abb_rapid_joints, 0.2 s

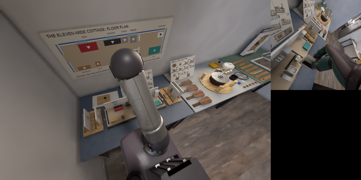R joints -21 32 -23 122 140 -39 -56, 402 -101 263, -7 1 -100, 1 -100 -1, 6, tips 16 33 126, 22 55 126, 5 54 124, -10 40 66, -21 39 60. Torso joints 882. Base. Camera 13 127 944, 58 -23 -78, -36 -93 0
MoveAbsJ [-21.3,32.3,-22.7,122.0,139.7,-39.5,-56.4], vmax, fine, tool0;
g_MoveTo 6.5;
Set_thumb [15.7,33.2,125.7];
Set_index [21.9,55.3,125.8];
Set_middle [4.6,54.1,123.8];
Set_ring [-9.9,40.2,66.3];
Set_little [-21.1,39.1,59.7];
Set_torso [882.1];
Set_base [0.0,0.0,0.0];

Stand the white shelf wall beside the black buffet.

MoveAbsJ [-24.7,35.7,-17.8,115.6,145.4,-45.8,-55.2], vmax, fine, tool0;
g_MoveTo 0.0;
Set_thumb [15.1,53.5,118.9];
Set_index [21.0,47.2,123.0];
Set_middle [4.9,42.3,116.9];
Set_little [-20.9,39.2,59.7];
Set_base [-0.1,0.0,0.0];
